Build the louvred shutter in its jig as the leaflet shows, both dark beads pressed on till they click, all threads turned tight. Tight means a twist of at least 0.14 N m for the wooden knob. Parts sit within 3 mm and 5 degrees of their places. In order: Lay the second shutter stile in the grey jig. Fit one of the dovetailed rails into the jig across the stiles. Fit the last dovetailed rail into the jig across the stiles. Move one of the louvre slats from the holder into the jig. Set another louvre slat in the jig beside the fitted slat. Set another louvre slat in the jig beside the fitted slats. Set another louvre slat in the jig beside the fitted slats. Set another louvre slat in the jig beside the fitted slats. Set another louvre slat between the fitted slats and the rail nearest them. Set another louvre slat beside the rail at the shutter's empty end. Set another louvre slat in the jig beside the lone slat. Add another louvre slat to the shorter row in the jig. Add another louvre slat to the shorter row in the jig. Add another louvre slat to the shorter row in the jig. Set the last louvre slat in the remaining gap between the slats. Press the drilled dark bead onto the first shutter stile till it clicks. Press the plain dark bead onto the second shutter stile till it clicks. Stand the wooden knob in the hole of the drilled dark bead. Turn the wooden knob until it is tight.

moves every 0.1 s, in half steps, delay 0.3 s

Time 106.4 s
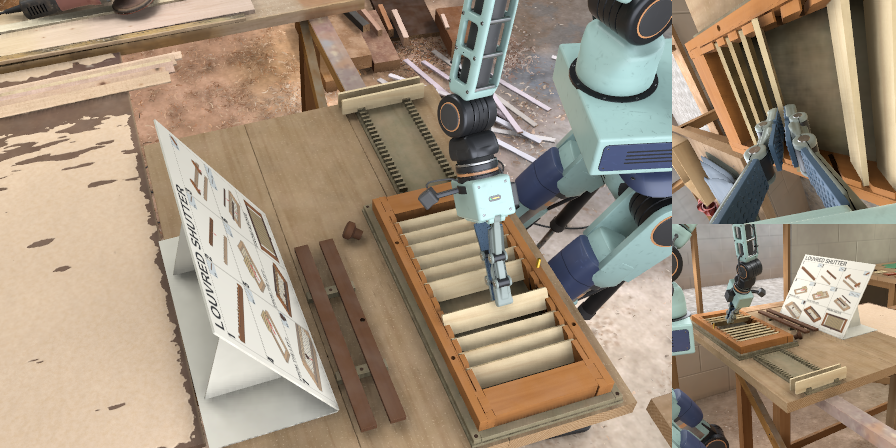C547 R553753445519577439477564573004e557616510

R500500500
R500500500500500500510
R500500500500500500506
hold
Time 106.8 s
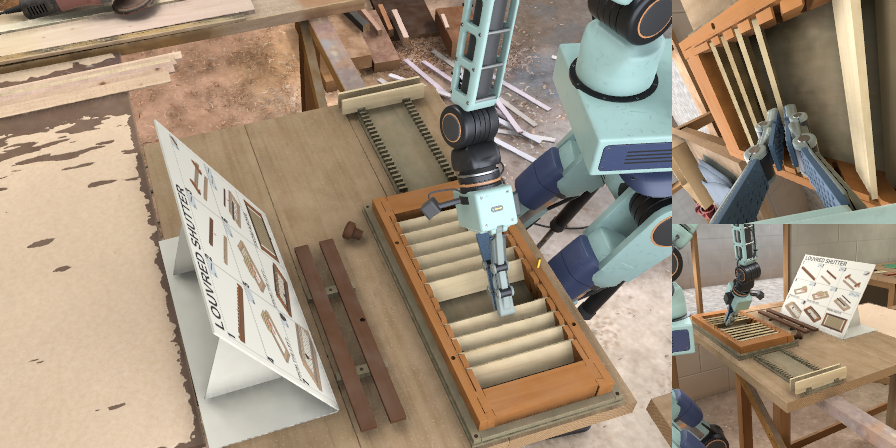C547 R553756443519577439477564573004e555618508

hold
R499496502
R494482515
R490466535502500501500
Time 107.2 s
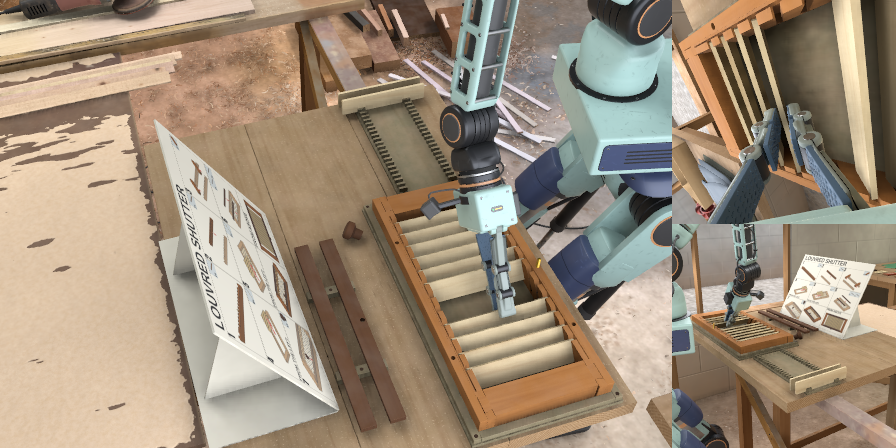C547 R553756443519577439477564573012e555618508

R480462565506500501500
R474468589511500501500
R470480604514500503500
R468490608516500504500
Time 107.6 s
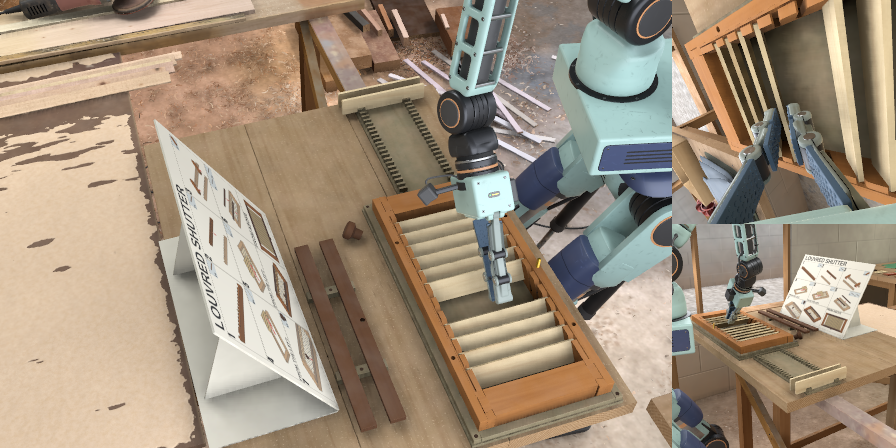C547 R552752447518577439477564574012e558615511

R470496609516500504500
R468496608516500504500
R469496611518498505500
R469496611518498505500e517488514
